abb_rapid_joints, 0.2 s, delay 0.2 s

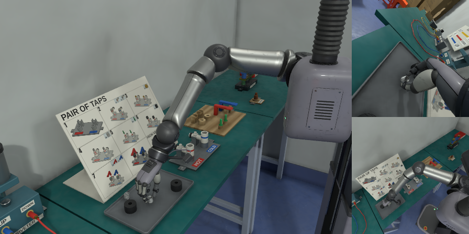R joints 103 -6 44 77 -74 -12 17, 498 181 24, 0 0 -100, 48 88 0, 9, tips 13 24 105, 13 55 106, 6 37 63, -8 34 56. Torso joints 767. Base. Camera 228 861 639, 23 -87 -43, -97 -25 -3
MoveAbsJ [102.6,-5.7,43.8,76.9,-74.3,-12.5,17.2], vmax, fine, tool0;
g_MoveTo 9.5;
Set_thumb [13.0,23.6,104.6];
Set_index [12.7,54.7,105.8];
Set_middle [5.5,36.6,62.6];
Set_ring [-8.2,34.0,55.6];
Set_torso [766.9];
Set_base [0.0,0.0,0.0];

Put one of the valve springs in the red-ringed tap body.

g_MoveTo 0.0;
Set_thumb [13.0,27.3,103.7];
Set_index [13.7,48.5,105.0];
Set_middle [5.5,36.7,62.7];
Set_ring [-8.2,34.0,55.7];
Set_base [-0.1,-0.1,0.0];
